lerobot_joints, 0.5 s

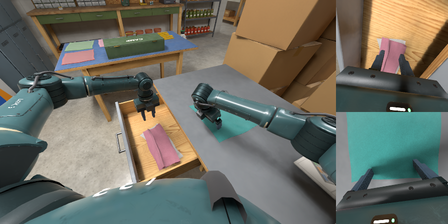R joints 75 6 -91 72 -129 90 107, 555 -35 817, 35 -28 -90, -63 -78 0, 110. L joints 74 46 -91 86 80 -77 -93, 502 262 785, -1 0 -100, 72 -69 -1, 40. Torso joints 352. Base. Head 18 46. Camera 106 25 1281, 66 22 -72, 31 -95 0
{"right_j1.pos": 74.7, "right_j2.pos": 6.3, "right_j3.pos": -91.0, "right_j4.pos": 72.3, "right_j5.pos": -129.1, "right_j6.pos": 90.5, "right_j7.pos": 107.3, "right_grip.pos": 100, "left_j1.pos": 74.2, "left_j2.pos": 46.0, "left_j3.pos": -91.1, "left_j4.pos": 85.7, "left_j5.pos": 79.9, "left_j6.pos": -77.3, "left_j7.pos": -92.5, "left_grip.pos": 37, "t1.pos": 351.7, "forward.pos": 0.0, "left.pos": 0.0, "turn_left.pos": 0.0, "pan.pos": 18.3, "tilt.pos": 45.8}

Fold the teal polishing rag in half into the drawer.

{"right_j1.pos": 73.6, "right_j2.pos": 2.3, "right_j3.pos": -91.2, "right_j4.pos": 74.0, "right_j5.pos": -129.1, "right_j6.pos": 93.2, "right_j7.pos": 111.8, "right_grip.pos": 100, "left_j1.pos": 74.2, "left_j2.pos": 46.0, "left_j3.pos": -91.1, "left_j4.pos": 85.7, "left_j5.pos": 79.9, "left_j6.pos": -77.3, "left_j7.pos": -92.6, "left_grip.pos": 37, "t1.pos": 351.4, "forward.pos": 0.0, "left.pos": 0.0, "turn_left.pos": 0.0, "pan.pos": 18.3, "tilt.pos": 45.8}
